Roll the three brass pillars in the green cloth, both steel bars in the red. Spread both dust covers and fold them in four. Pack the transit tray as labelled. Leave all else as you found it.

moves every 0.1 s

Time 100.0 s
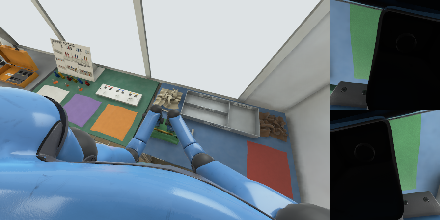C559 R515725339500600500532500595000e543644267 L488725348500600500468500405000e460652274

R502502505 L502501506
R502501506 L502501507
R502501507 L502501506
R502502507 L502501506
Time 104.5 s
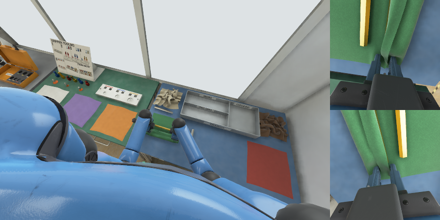C560 R521723323500600500532500595017e550651249 L473723337500600500469500405014e454653260

hold
hold
hold
R500501500
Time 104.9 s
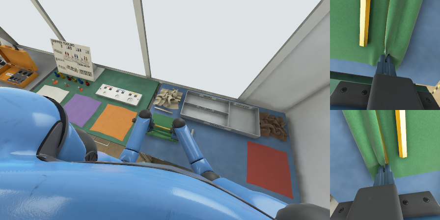C559 R521723323500600500532500595002e550651249 L473723337500600500469500405002e454653260

hold
hold
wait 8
R500499501 L500499501
R500498501 L501497502
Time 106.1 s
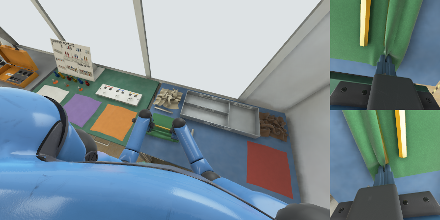C559 R521723323500600500532500595002e550651250 L473723338500600500469500405002e454653260

R501495502 L502495504
R501493503 L502494506
R501493504 L502493507
R502494505 L502494507
